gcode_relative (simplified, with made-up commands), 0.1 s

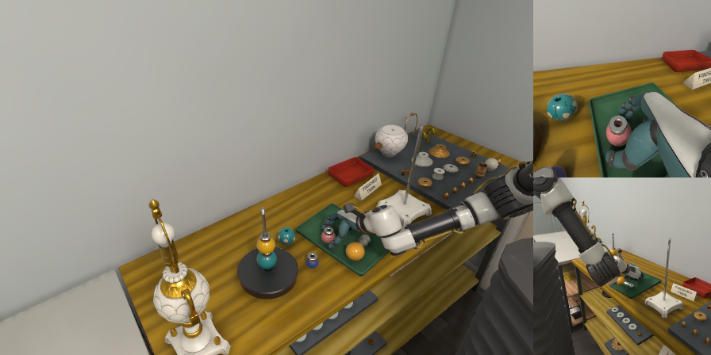R 351 -524 25, 59 -1 -81, -3 -100 0, 66, tips 15 6 124, 24 87 126, 7 87 126, -10 40 66, -21 39 60. Base. Camera 578 289 855, -4 -82 -58, -99 9 -6

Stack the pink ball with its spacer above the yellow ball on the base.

G91 G1 X0.0 Y0.0 Z0.0 A0.0 B0.0 C0.0 S52.2
M100 (thumb) 0.0 7.1 0.5
M100 (index) 0.0 -5.1 0.0
M100 (middle) 0.0 -6.1 0.0
